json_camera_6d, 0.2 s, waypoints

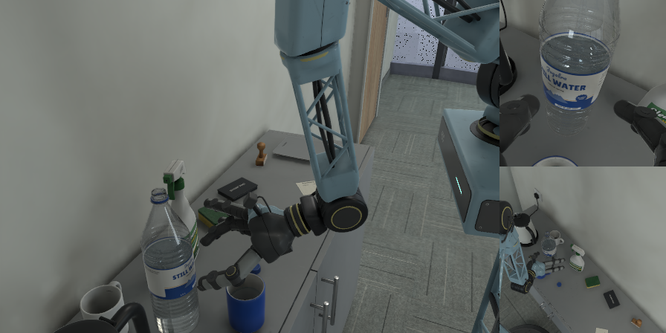R -79 178 825, -89 40 23, -5 -57 82, 86, tips 0 -62 176, 30 124 157, 0 47 178, -30 125 157. Camera 706, -3 -88 -48
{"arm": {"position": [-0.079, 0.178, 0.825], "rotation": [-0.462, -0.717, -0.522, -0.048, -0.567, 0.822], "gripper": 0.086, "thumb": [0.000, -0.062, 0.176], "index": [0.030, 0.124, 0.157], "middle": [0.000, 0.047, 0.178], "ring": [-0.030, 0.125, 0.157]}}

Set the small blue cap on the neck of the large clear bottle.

{"arm": {"position": [-0.057, 0.154, 0.853], "rotation": [-0.657, -0.510, -0.555, -0.204, -0.589, 0.782], "gripper": 0.062, "thumb": [0.000, -0.047, 0.176], "index": [0.030, 0.125, 0.157], "middle": [0.000, 0.036, 0.178], "ring": [-0.030, 0.124, 0.157]}}
